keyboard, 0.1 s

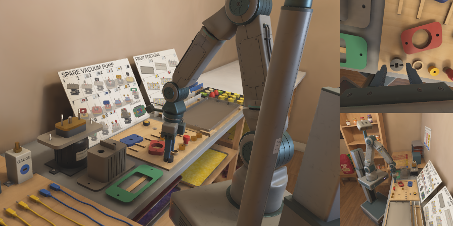R 44 516 980, -1 100 0, 24 0 97, 47. Base. Camera 563, 3 35 93, 100 -9 0

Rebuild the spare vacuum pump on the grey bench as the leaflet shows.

> f7
